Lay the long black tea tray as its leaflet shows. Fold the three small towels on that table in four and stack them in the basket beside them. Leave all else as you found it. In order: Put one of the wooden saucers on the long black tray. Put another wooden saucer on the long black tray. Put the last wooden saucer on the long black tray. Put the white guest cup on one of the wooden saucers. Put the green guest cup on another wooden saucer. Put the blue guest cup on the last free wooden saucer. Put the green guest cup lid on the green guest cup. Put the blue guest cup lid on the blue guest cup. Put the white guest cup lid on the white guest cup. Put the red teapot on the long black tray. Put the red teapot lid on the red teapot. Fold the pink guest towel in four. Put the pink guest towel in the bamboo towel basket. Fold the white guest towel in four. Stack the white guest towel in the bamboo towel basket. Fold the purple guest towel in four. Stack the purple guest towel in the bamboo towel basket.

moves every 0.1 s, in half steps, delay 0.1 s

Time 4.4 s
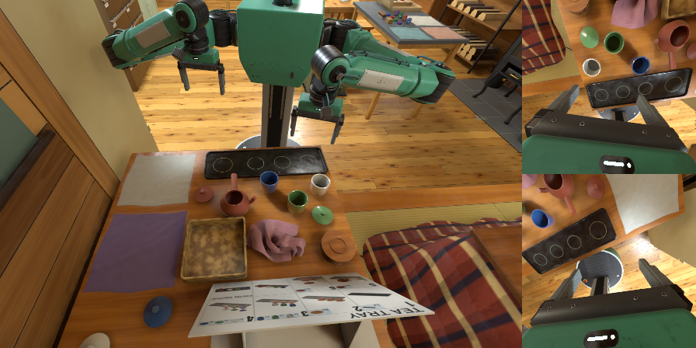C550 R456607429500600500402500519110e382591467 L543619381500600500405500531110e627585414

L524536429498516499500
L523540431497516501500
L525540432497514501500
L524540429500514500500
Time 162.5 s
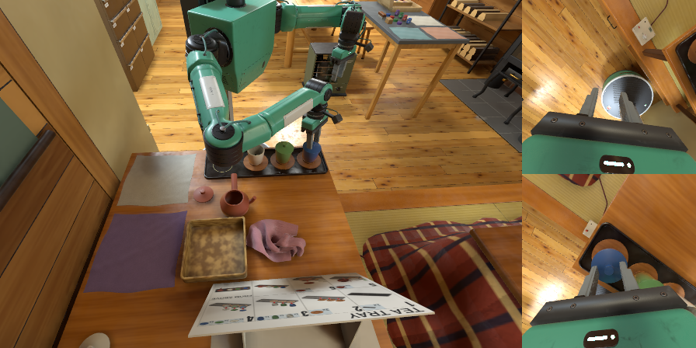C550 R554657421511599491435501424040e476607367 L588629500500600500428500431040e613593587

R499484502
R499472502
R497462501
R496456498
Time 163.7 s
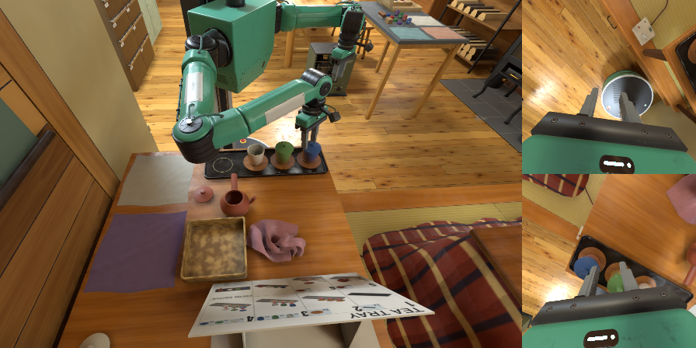C550 R542642400508599493426501433040e456599363 L588629500500600500428500431040e613593587

R455496424501514503500
R456496427504514502500
R455496424504514502500
R455496424503514504500e446488505
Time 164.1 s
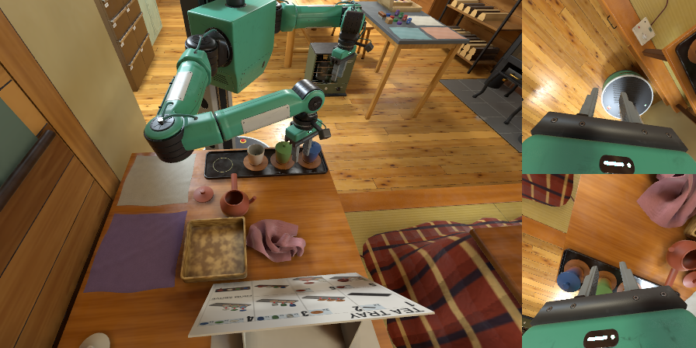C550 R533641383505600495419501441040e441598363 L588629500500600500428500431040e613593587

R457496425503514504500
R456496427502514501500
R454496426502514501500
R451496427501514503500
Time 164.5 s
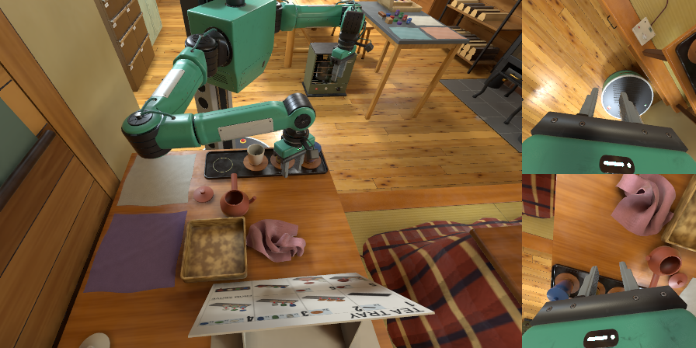C550 R523641367503600496413501450040e429596365 L588629500500600500428500431040e613592587

R451498427503514504500
R449498431504514502500
R447498432504514502500
R444500432501514503500
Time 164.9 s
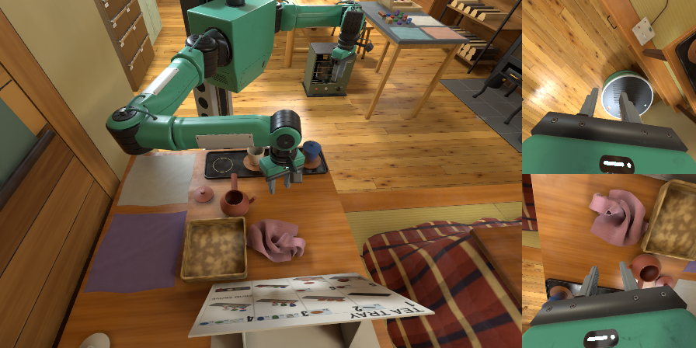C550 R512641350501600499408501460040e421595367 L588629500500600500428500431040e613592587

R443500434501514503500
R444502437499514502500
R444502441497514501500
R444502446497514501500
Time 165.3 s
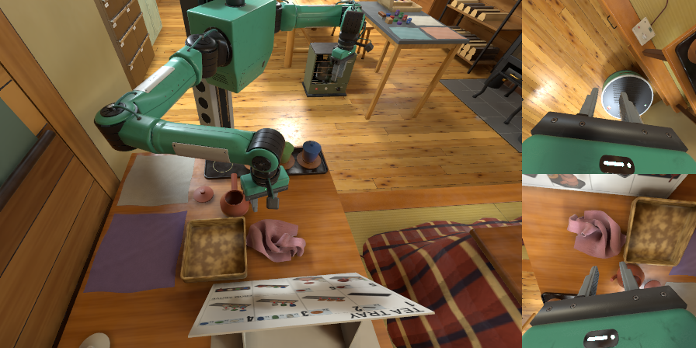C550 R500642336500600499405499470040e414594370 L588629500500600500428500431040e613592587

R446502447498512499500
R445504449498512499500
R447504454496512500500
R465502472
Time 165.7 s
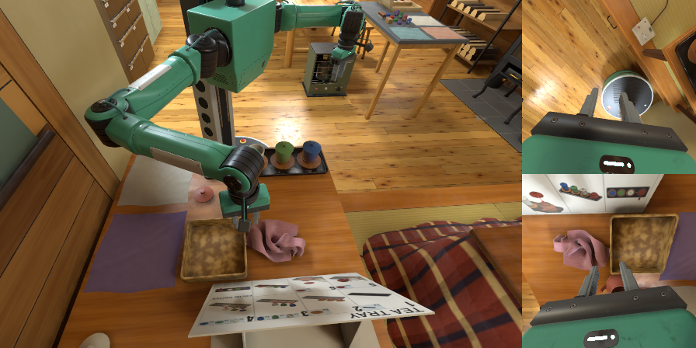C550 R488643324500600498402499479040e408593372 L588628500500600500428500431040e613592587

hold
R501496503500500500500
hold
R496498500500502500500
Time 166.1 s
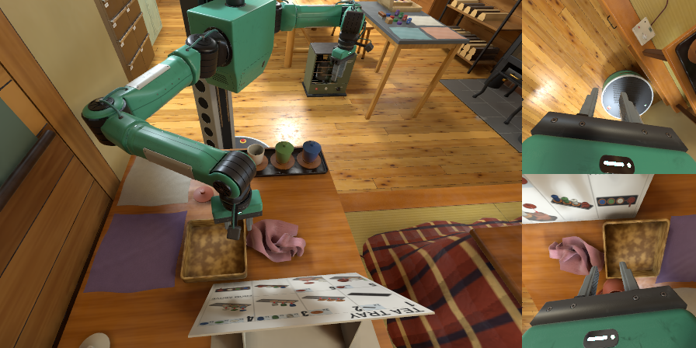C550 R487643323500600497402499480040e408593372 L588629500500600500428500430040e613592587

R473502482498506499500
R450504462498510499500
R438506454498512499500
R437506456496512500500
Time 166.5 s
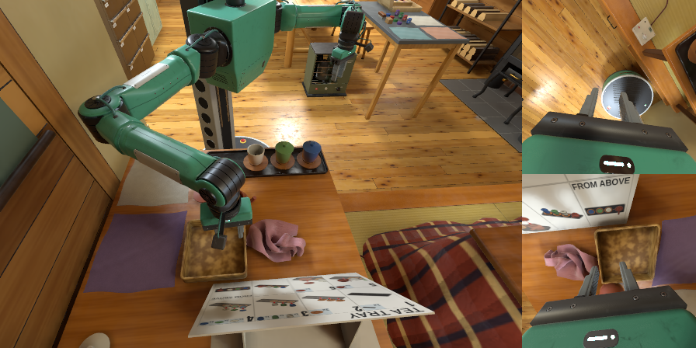C550 R478644316500600497401499486040e404592374 L588628500500600500428500431040e613592587

R438506458496512500500
R438506458497512501500
R437508456497512501500
R437508456496512498500
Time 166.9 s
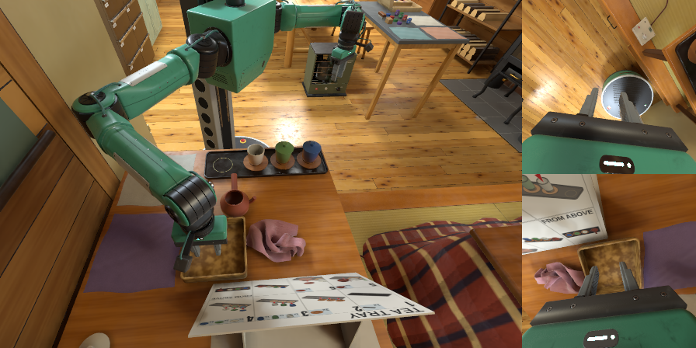C550 R464646306499600495400499495040e401591376 L588628500500600500428500431040e613592587

R436506458496512498500
R436506458496512500500
R436508458497512501500
R436508458497512501500
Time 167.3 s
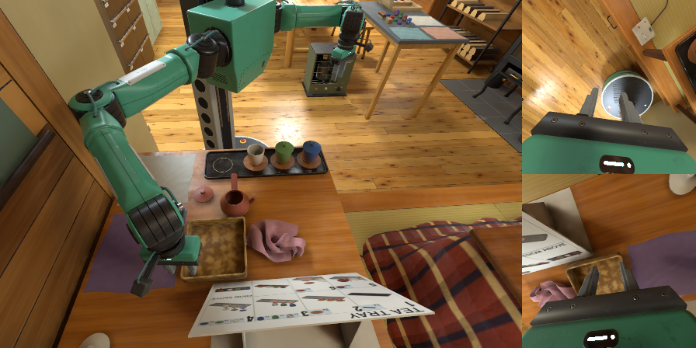C550 R450649296499600493400499504040e399590377 L588628500500600500428500431040e613592587

R438508458493512501500
R440508459490512502500e500506500
R441508462487510503500e497506501
R442508463485508504500e492502503
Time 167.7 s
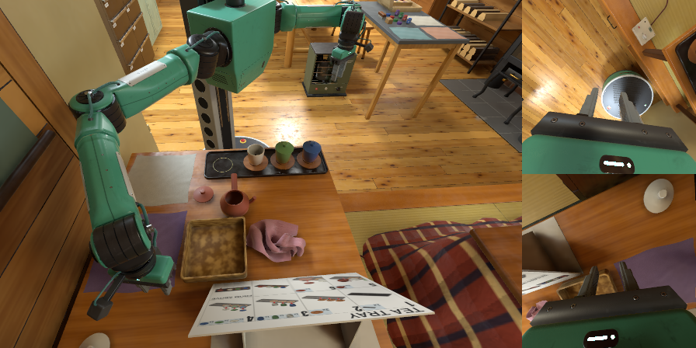C550 R437651286497599487401499513040e399591377 L588629500500600500428500431040e613593587

R442506463483506503500e492500503
R444508464483506503500e492500503
R442508463483508503500e495500502
R442508465483508503500e496500500
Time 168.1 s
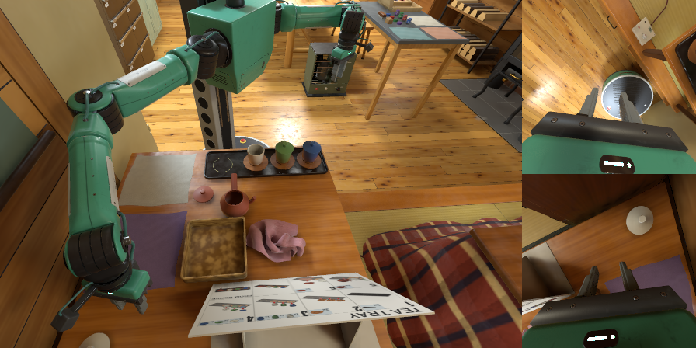C550 R425653277495597475402499518040e397590378 L588628500500600500428500431040e613593587

R442508465482506505500
R442506465482506505500
R443506466485508504500
R442508465483508503500
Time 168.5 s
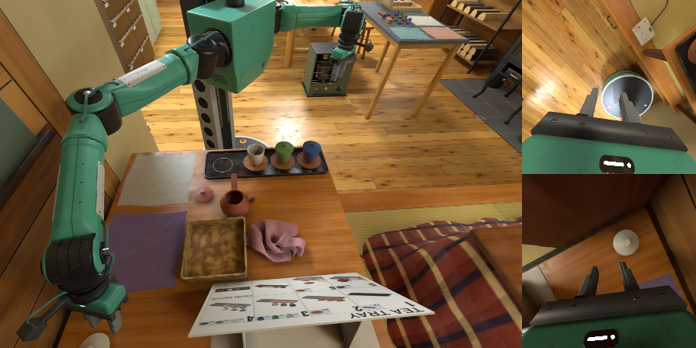C550 R412656269490593465403499523040e397591378 L588628500500600500428500431040e613593587

R443512466482508505500
R448516470482508505500
R462524477487504503500
R474528485493502501500
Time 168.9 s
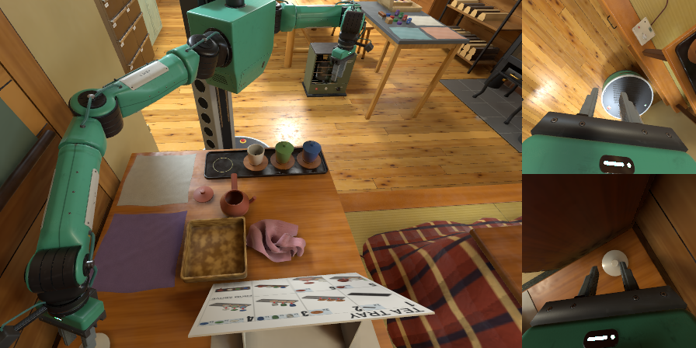C550 R401660262486588455404499528040e398592377 L588628500500600500428500431040e613593587

R484530492495500502500
R490528497
R496520500497500501500
R497510501
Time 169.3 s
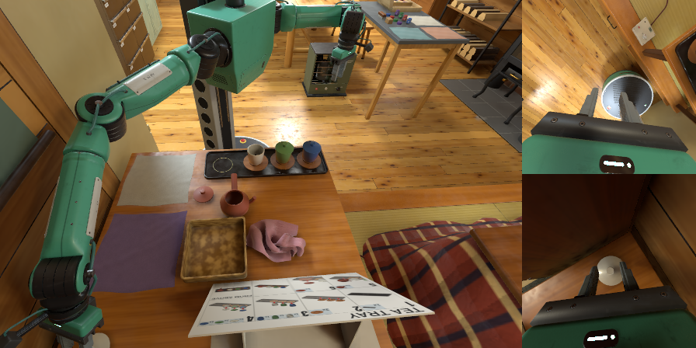C550 R399667260486587453404499528040e401593376 L588628500500600500428500431040e613593587

R497502501498500499500
hold
hold
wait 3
R500496504
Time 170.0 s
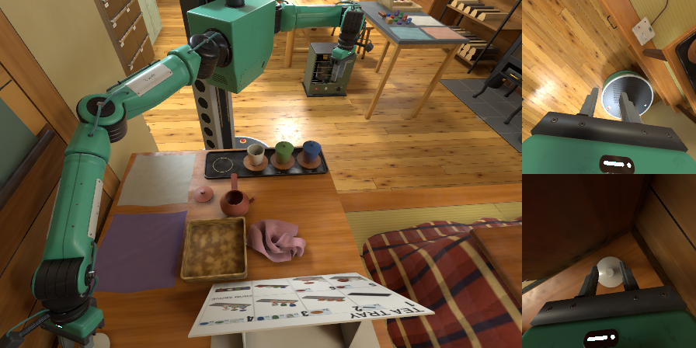C550 R399667260486587452404500528040e401593376 L588629500500600500428500431040e613593587

hold
hold
R501496503
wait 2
R499500502
R499504502500500500496
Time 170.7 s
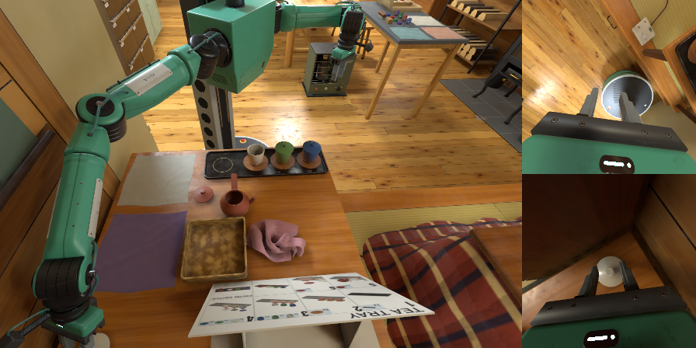C550 R399667260486587452404500528040e401593376 L588628500500600500428500431040e613593587

R502506501
R500506500
R499506502
R499506502500500500497
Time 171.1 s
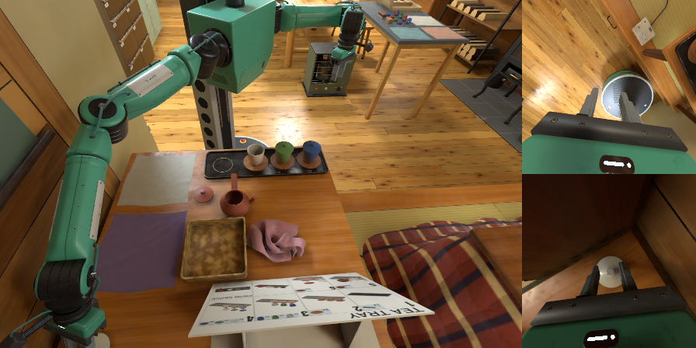C550 R399669260486587452404500528036e402594375 L588629500500600500428500431040e613593587

R501506503
R501508503
R499508502
R500506500498500499497
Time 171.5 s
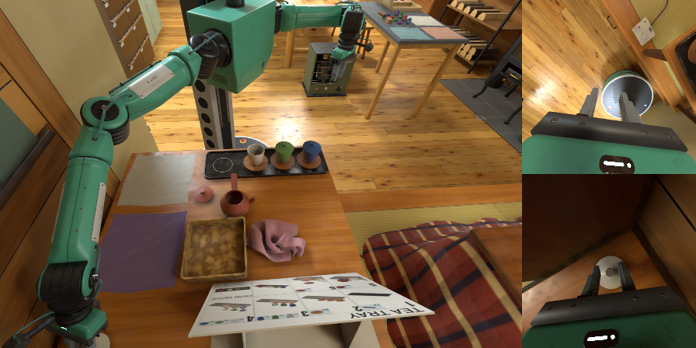C550 R399672260486587452404500528033e403595374 L588629500500600500428500431040e613593587

R502504501
R499502502
R498502504
R498502504
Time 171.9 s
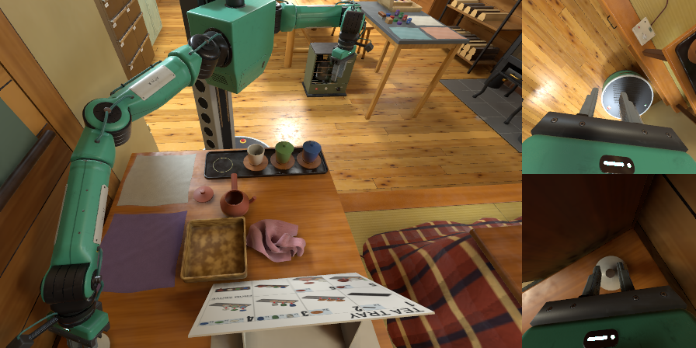C550 R399673259486586452404500528030e404596374 L588628500500600500428500431040e613593587

R501500503
R501500503
R499500502
R499500502
